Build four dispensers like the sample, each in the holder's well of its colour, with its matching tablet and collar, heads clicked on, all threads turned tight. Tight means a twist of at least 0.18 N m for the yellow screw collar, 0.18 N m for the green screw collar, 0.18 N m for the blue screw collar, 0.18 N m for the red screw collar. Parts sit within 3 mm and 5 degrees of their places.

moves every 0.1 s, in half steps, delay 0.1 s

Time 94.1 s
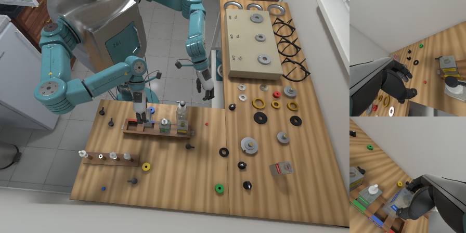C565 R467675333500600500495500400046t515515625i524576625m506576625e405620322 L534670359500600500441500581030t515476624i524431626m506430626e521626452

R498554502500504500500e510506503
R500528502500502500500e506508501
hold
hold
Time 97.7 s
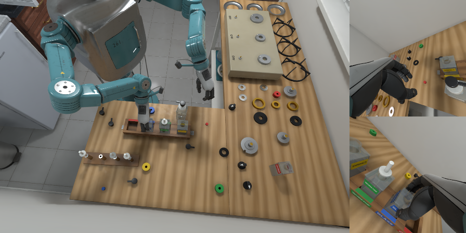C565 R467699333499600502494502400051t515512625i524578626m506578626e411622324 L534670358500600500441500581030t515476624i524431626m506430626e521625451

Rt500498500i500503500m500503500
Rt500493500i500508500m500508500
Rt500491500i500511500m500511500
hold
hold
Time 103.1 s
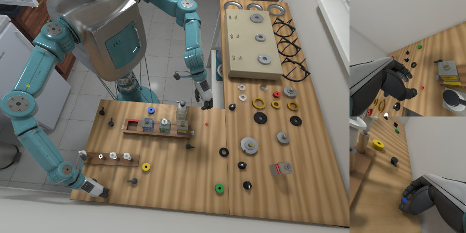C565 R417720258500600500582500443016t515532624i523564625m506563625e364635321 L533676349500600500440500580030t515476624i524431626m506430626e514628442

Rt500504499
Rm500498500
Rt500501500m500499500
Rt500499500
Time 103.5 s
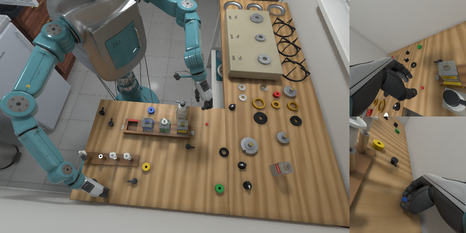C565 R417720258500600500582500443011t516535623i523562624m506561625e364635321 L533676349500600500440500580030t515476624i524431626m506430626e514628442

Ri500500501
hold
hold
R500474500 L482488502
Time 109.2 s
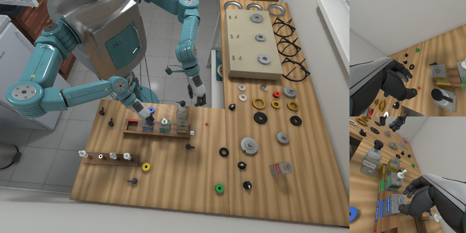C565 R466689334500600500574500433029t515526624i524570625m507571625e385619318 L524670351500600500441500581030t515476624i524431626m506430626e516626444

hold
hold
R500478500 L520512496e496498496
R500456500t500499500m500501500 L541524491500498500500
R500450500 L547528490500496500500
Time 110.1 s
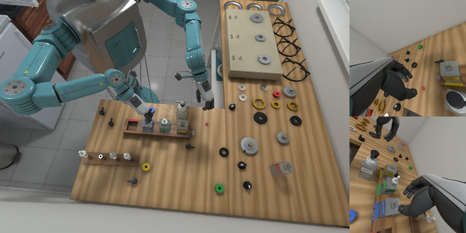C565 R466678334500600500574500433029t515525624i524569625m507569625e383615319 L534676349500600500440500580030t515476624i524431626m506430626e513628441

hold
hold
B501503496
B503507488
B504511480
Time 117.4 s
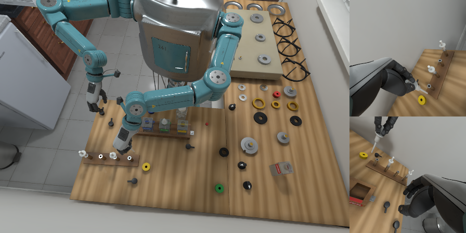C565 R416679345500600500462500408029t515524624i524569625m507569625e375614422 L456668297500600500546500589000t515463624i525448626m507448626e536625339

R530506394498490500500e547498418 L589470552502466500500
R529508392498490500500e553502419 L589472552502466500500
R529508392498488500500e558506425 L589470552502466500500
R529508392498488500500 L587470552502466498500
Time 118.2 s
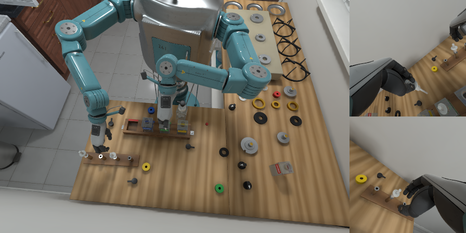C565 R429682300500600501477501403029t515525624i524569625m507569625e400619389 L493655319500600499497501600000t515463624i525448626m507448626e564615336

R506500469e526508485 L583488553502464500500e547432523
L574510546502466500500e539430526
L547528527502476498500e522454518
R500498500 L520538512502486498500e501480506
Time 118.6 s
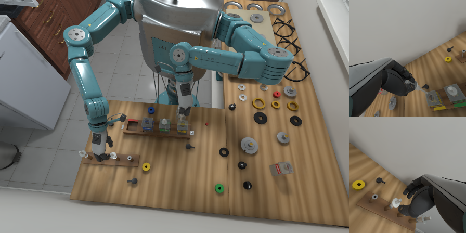C565 R430682294500600500479500402029t515525624i524569625m507569625e408621384 L510654329499600499473501596000t515463624i525448626m507448626e575602340

L504528504e496492500
hold
hold
hold
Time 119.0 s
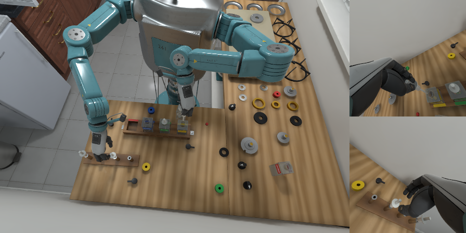C565 R430682294500600500479500402029t515525624i524569625m507569625e408621384 L511658330500600500470500595000t515463624i525448626m507448626e575599341

hold
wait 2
R499510494
R501522488
R501532490
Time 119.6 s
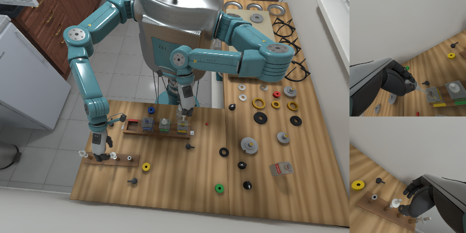C565 R430683293500600500479500402029t515525624i524569625m507569625e408621384 L511658330500600500470500595000t515463624i525448626m507448626e574599341

R502536496t500502500i500499500m500497500
R500534500t500504500i500497500m500495500
R498526500t500504500m500495500
R500516500t500504500i500497500m500495500
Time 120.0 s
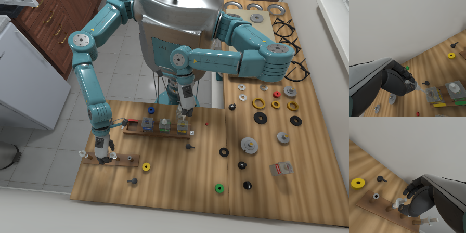C565 R430690292500600500479500402026t515526624i524568625m507567625e410626383 L511658330500600500470500595000t515463624i525448626m507448626e574599341

R500508500t500504500i500497500m500495500
R500504500i500497500m500495500
Rt500503500i500496500m500495500
R500502500t500503500m500495500
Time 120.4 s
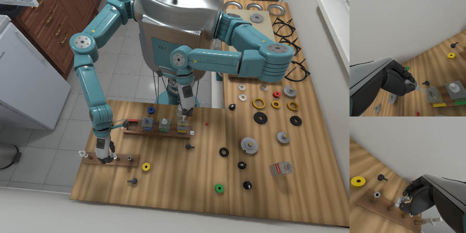C565 R430693292500600500479500402016t515531624i524564625m507561625e411627383 L511658330500600500470500595000t515463624i525448626m507448626e574599341

Rt500504500i500496500m500495500
Rt500504500i500496500m500495500
Rt500504500i500496500m500495500
Rt499504500i500496500
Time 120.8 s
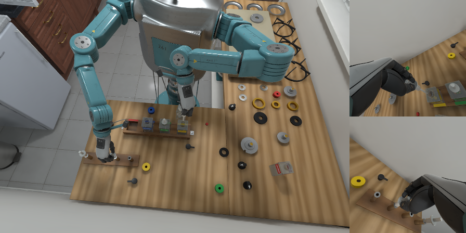C565 R430693292500600500479500402006t516535624i524559625m507554626e411627383 L511658330500600500470500595000t515463624i525448626m507448626e574599341

Rt499499500i500496500
Ri500496500
Rt500504499i499500500m500497499
Rt501510497i499500499m499496498
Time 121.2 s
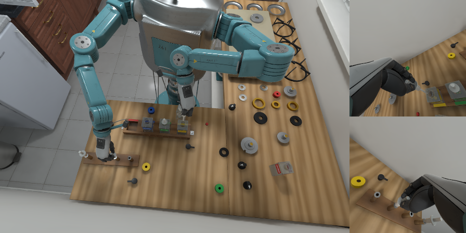C565 R430693292500600500479500402003t515535625i524555625m507552626e411627383 L511658330500600500470500595000t515463624i525448626m507448626e574599341

Rt501507498i500501499m500498498
Ri500498499m500498499
Ri499496499
L500504500
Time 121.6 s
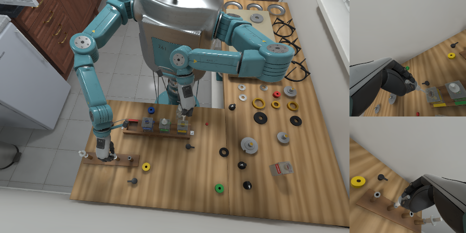C565 R430693292500600500479500402000t516539624i524558625m506550624e411627383 L511658330500600500470500595000t515463624i525448626m507448626e574599341

L500518502496500502500
L498536504490500503500
L498554502
L500564502
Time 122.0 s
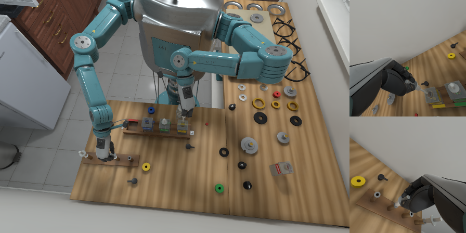C565 R430693292500600500479500402000t516538624i524557625m507549625e411627383 L511662330499600497469503595000t515463624i525448626m507448626e574601340

L500570500
L500570500e489536489
L500564500e489532491
L500556502e487530493
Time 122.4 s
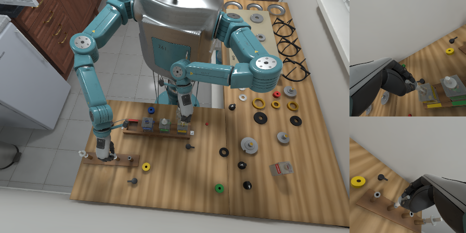C565 R430693292500600500479500402000t516538624i524557625m506549625e411628383 L511677330499600496469504595000t515463624i525448626m507448626e571609338

L500542502
L500528500
Rm500501501 L500516500t500497499i499500500m500499499
Lt500505500i500492500m500491500
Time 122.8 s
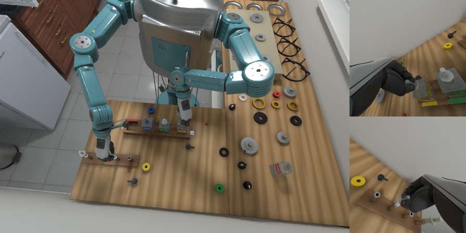C565 R430693292500600500479500402000t516538624i524557625m507549625e411627383 L511687330499600496469504595000t515463624i525448626m507448626e569615337

L500502500t500510500i501486500m500486500
Lt500510500i501485500m500487500
Li499492500
hold
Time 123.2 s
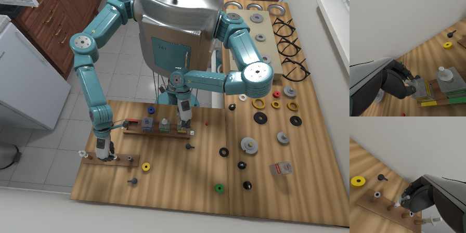C565 R430693292500600500479500402000t515538624i524557625m506550625e411627383 L511688330499600496470504595021t515471624i525435626m507435625e569615336

R500496500 L500494500
R500474500 L500474500
R500448500 L502450498t500503500i500498500m500498500
R500422500 L507428489t500508500i500492500m500492500e522454512
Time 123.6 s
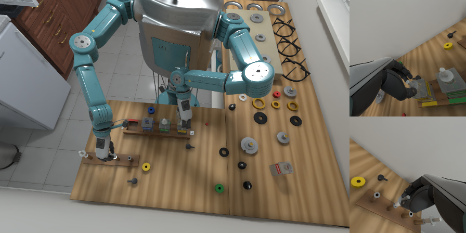C565 R430691292500600500479500402000t515538624i524557625m506550625e410626383 L511685330499600496469504595026t515474624i524432626m507432625e570614337

R502406504 L515422476500502500500t500513500i500487500m500487500
R514404516500496500500t500503500e485444512 L531460452500506500500t500511500i500489500
R528416531500494498500e478442521 L546508428502508500500
R546444551502490500500 L553534417502510500500
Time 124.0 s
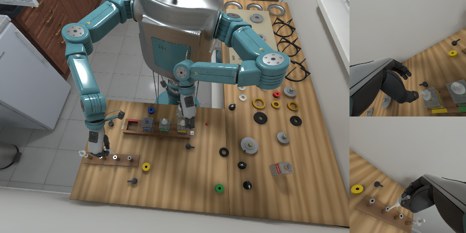C565 R431672293500600499480499402000t515538624i524557625m506550625e408616385 L515672325499600496471504596049t515485624i524421626m507420625e578607340

R561468569502488500500t500505498i499495498m500499499 L553542417502510500500
R568480579500486500500t500506498m500498499 L551544419500510500500
R568484579500486500500i499494498e479476523 L551544419500508500500e536522514
R568488579502486500500e488472518 L551544419500508500500
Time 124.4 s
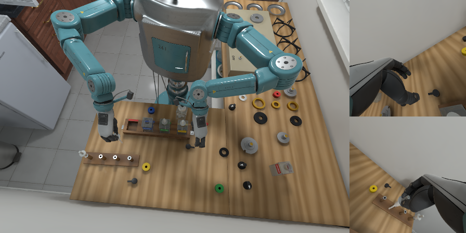C565 R441664305500600500487500401000t515538624i524557625m506550625e401608390 L525679309499600498477502597054t515487624i524419626m507419625e591613344

R567488577502486500500 L551544417500510500500
R569488576502486498500 L553546419500510500500
R565488573502486498500 L551546419500508500500
R551490558502488500500 L551544419500508500500
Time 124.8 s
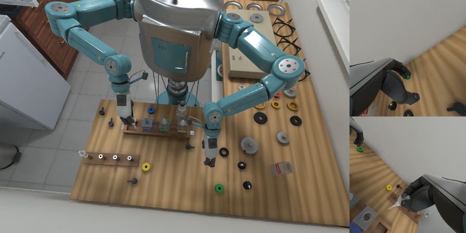C565 R458660324500600499499499400000t515538624i524556625m507549625e400603393 L537690289499600499485501599054t515487624i524419626m507419625e596618346

R537492542502492500500e508484501 L549544420500508500500e489518493
R521498522502496500500t501505499i499496499m500499500 L549544420500508498500e480520488
Rt501504499m500500501 L545542424500508498500e474520487
L535534437500508500500
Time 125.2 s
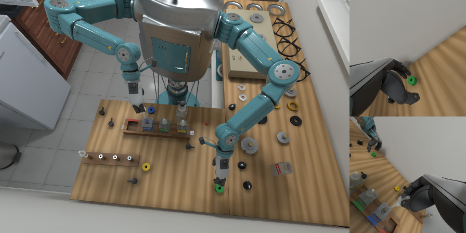C565 R466658334500600499505499400000t515538624i524556625m507549625e401600394 L547698274500600500490500600054t515487624i524419626m507419625e595622344

L525522455
Rm500500499 L513512476498502500500
hold
L498502500
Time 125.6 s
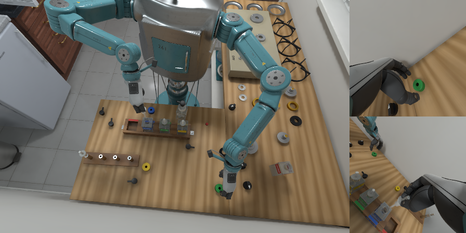C565 R466659334500600500505500400000t515538624i524556625m507549626e401600393 L555704262500600500495500600054t515487624i524419626m507419625e590626342

hold
hold
hold
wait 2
R498514502499500494500
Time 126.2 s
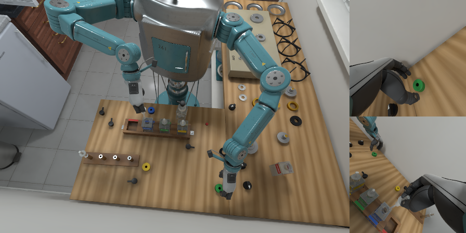C565 R466659334500600500505500400000t515538624i524556625m507550625e401600393 L555705262500600500495500600054t515487624i524419626m507419625e590626342

R496532502501500488500
R496550502
R500562500
R502570500
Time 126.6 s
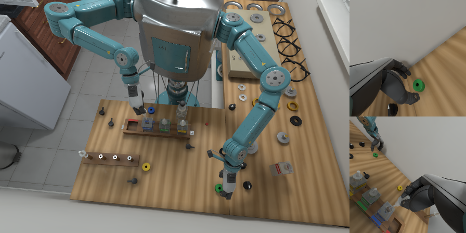C565 R466665334506600500505500400000t515538624i524556625m507550625e398605394 L555705262500600500495500600054t515487624i524419626m507419625e590626342

R500572500e501538490
R500566500e505534489
R500558500e503532492
R500544500e503528494
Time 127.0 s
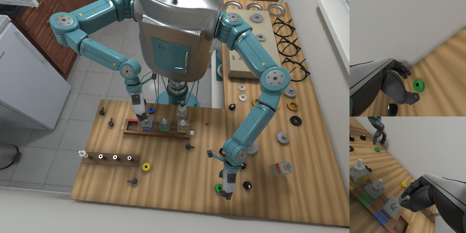C565 R466680334506600501505500400000t515538624i524556625m507550625e399614391 L555705262500600500495500600054t515487624i524419626m507419625e590626342

R500530500t501503499i499497499e500518498
R500516500t500501500i500499500
R500508500t500499500i500501500m500501500 L500500500
Rt500499500i500501500m500502500
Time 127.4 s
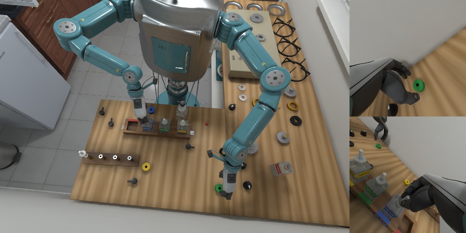C565 R466687334506600500505500400001t515538624i524557626m507550625e399618390 L555705262500600500495500600054t515487624i524419626m507419625e590626342

Rt500498500i500502500m500503500
Rt500497500i500502500m500503500
Rt500494500i500506499m500508500
Rt500490500i500510500m500515501
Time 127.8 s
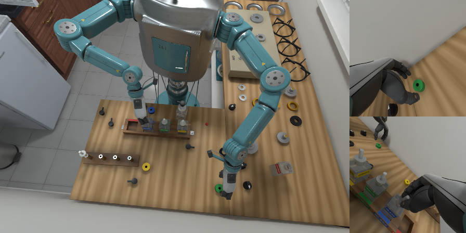C565 R466687334506600500505500400005t515536624i524559626m506552625e399618390 L555705262500600500495500600054t515487624i524419626m507419625e590626342

Rt500492500i500507500m500513500
Rm500508500
hold
hold
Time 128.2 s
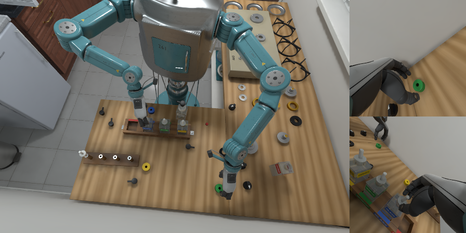C565 R466687334506600500505500400024t515527624i524567626m506566625e399618390 L555705262500600500495500600054t515487624i524419626m507419625e590626342

hold
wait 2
L501518488502500500500
L503538477
L502548482
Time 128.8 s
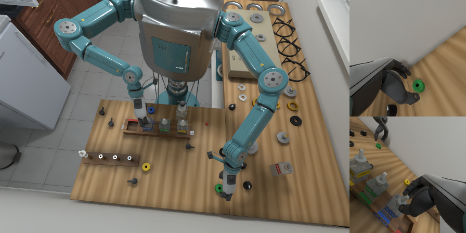C565 R466687334506600500505500400026t515526624i524567625m507567625e399618390 L555706261500600500495500600054t515487624i524419626m507419625e589627342

L501548492t500497500i500503500m500503500
L500544498t500494500i500505500m500505500
L502540500t500492500i500507500m500507500
L500524500t500489500i500511500m500511500
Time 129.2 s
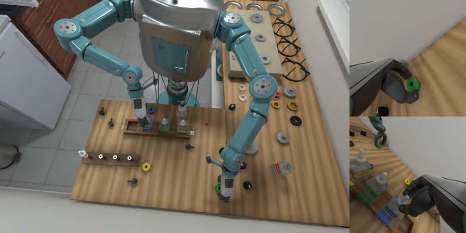C565 R466687334506600500505500400026t515526624i524567625m507567625e399618390 L555717259500600501495499600046t515484624i524422626m507422625e584634340

L500510500t500496500i500505500m500505500
Lt500495499i500504499m500503499
Lt501485497i499507498m499505498
Lt502476493i499511497m499510496
Lt502476493i499511497
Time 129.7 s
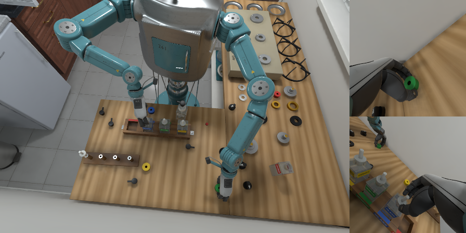C565 R466687334506600500505500400026t515526624i524567625m507567625e399618390 L555719259500600500495500600034t515478624i524429625m507428625e582636340

Lt503476493i498514497m500512497
hold
hold
Lt502476493
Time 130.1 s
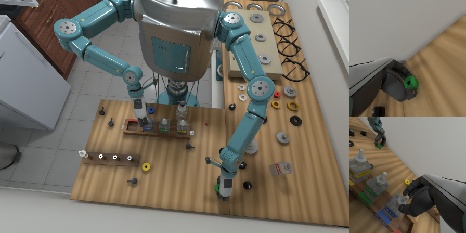C565 R466687334506600500505500400026t515526624i524567625m507567625e399618390 L555720259500600500495500600032t515476624i524429625m506429625e582636340

hold
hold
R500474500 L500474500
R494450503500498500500t500498500i500502500m500503500 L498446502
R471446511500494500500t500492500i500508500m500508500 L489422513500502500500e531446504
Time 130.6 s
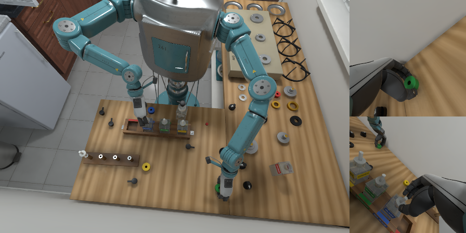C565 R466684334506600500505500400026t515526624i524567625m507567625e399617391 L555716259500600500495500600032t515476624i524429625m506430625e583635340

R444458523500488500500e450470552 L475414529500506500500e535440508
R421492530500482502500e437488566 L458426549500510500500
R411524533500480502500e434508574 L441446565502512500500
R409540533500480502500 L434458574502514500500
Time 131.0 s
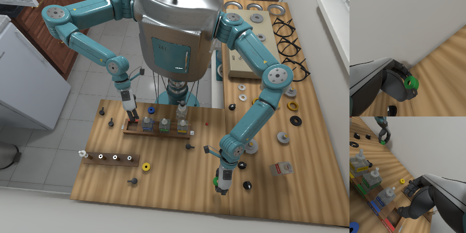C565 R453678339505600501515500401041t515519624i524575626m507575625e389612400 L548700267500600500500500600032t515476624i524429625m506430625e591623342

R409540533498480502500 L432462574500514500500
R409540533500480502500 L433464576500514500500
R409540533500482502500 L433462576502514502500
R409540533500482502500e472508570 L433462576502514502500e492476497
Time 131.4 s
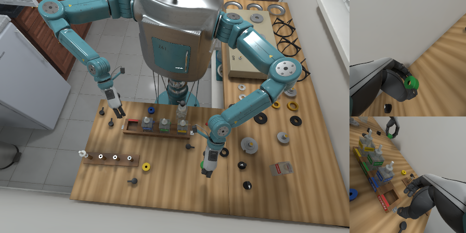C565 R433687346503600501530500405042t515518624i524575626m507575625e377617417 L533691283500600500511500599032t515476624i524429625m506430625e595618345

R409542533500480502500e477506563 L433464576502514500500e483470496
R409540531498480504500 L433464576502516500500
R409540533498480504500e485530558 L432464574502516500500
R411540535498478502500 L433464576502514500500
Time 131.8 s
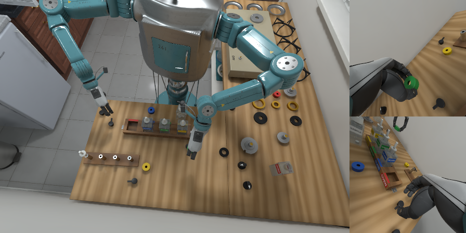C565 R413696353502600500543499410042t515518624i524575626m507575625e372619432 L519683300500600500522500598032t515476624i524429625m506430625e592613344

R416538536498480502500 L433462576500514500500
R431530528498484502500 L433462576500514500500
R452522520500488502500 L434464574502514500500e450466490
R475512509 L434464572502514500500
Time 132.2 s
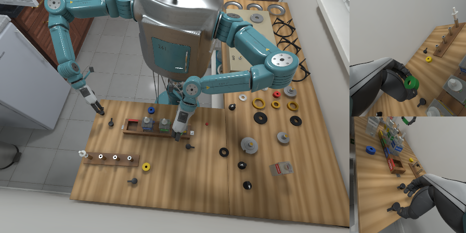C565 R397703360501600499554499416042t515518624i524575626m507575625e370625442 L504675316500600500532500595031t515476624i524429625m506430625e585609342

L438470570502514500500
R500500500500498502500 L456496552500510502500
L475520529500506502500
L489520511
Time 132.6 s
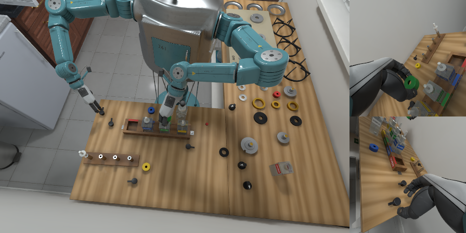C565 R395704361500600500556500417042t515518624i524575626m507575625e370626443 L493671329500600500540500592031t515476624i524429625m506431625e574604340

hold
hold
hold
hold
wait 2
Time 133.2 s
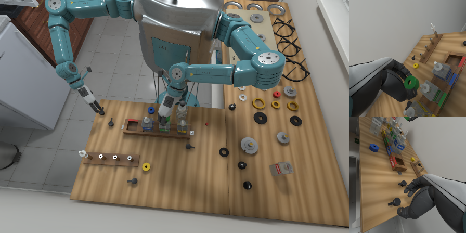C565 R395704361500600500556500417042t515518624i524575626m507575625e370626443 L492673330500600501541500591031t515476624i524429625m506431625e572605339

R505518491
R510536483
R510544485
R505544491t500504500i500497500m500497500
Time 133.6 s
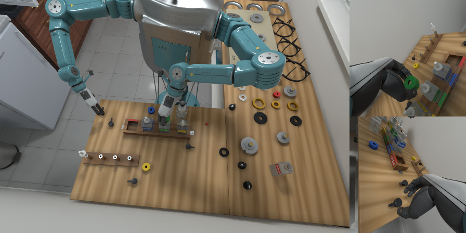C565 R396709358500600500556500417042t515518624i524575626m507575625e370628440 L492673330500600500541500591031t515476624i524429625m506431625e572605339

R502542498t500506500i500495500m500495500
R500536500t500508500i500492500m500493500
R500522500t500511500i500489500m500489500
R500508500500498500500t500503499i500498499m500498499
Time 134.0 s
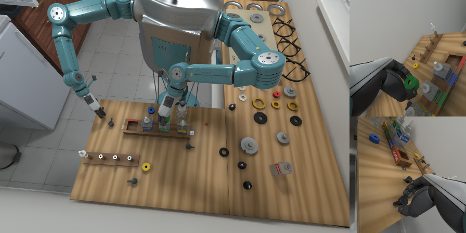C565 R397718358500600500556500417028t515525624i524569626m507569625e371632436 L492673330500600500541500591031t515476624i524429625m506431625e572605339

Rt501511497i499494498m500495498
Rt502520493i498491497m499492496
Rt503524492i498487497m499488496
hold
